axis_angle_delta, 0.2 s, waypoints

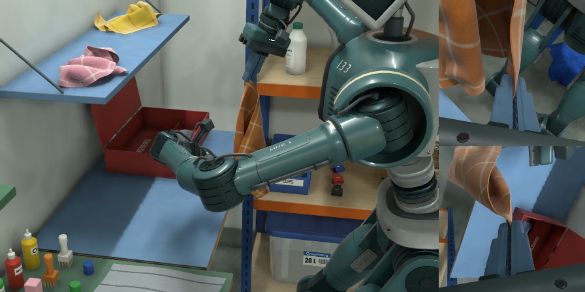R 339 -120 331, 37 9 -93, 73 58 35, 2. L 347 -22 110, -73 -46 -51, -55 83 3, 2. Base. Camera 150 1269 799, 17 -89 -42, -98 -19 0

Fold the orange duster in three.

right position: 0.1 -0.1 -0.7; rotation: -0.24 0.60 -0.76 3.9; gripper: 0.0
left position: 0.1 1.7 0.5; rotation: 0.30 -0.44 0.84 7.1; gripper: 0.0
base: 0.0 0.0 0.0
